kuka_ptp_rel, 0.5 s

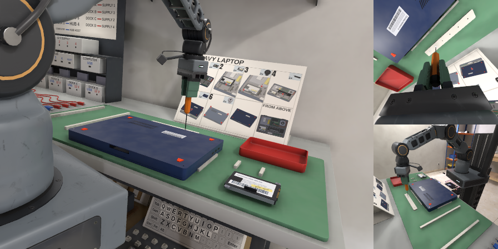R joints -16 51 61 0 68 37, 631 159 142, 0 0 -100, 36 93 0, 18. Torso joints 540. Base. Camera -5 -317 257, 77 57 -27, 62 -78 12

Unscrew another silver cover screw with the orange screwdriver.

PTP_REL {A1 -0.01, A2 0.19, A3 0.07, A4 0.00, A5 -0.26, A6 0.01}
GRIP(8.4)
